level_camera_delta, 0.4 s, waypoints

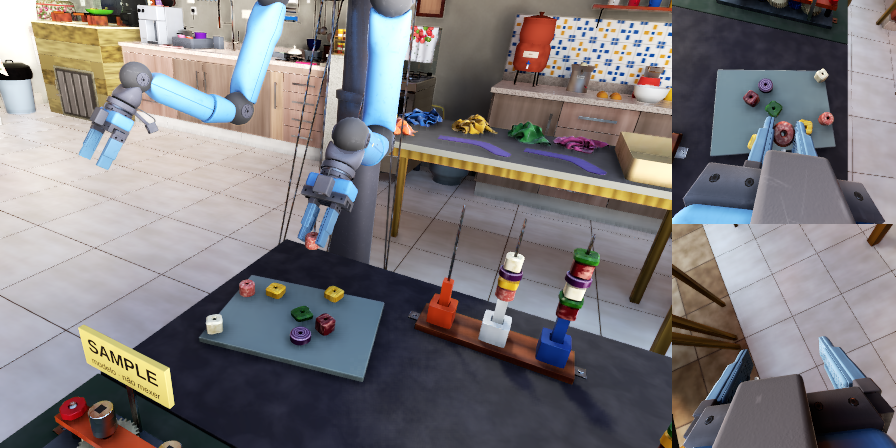R -571 348 1021, -38 82 -43, -75 0 67, 94. L -21 386 739, -29 77 -57, -89 0 45, 28. Base. Camera 536, 3 43 90, 100 -6 0

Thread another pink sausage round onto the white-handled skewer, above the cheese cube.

L580455463500500500498 B500500500
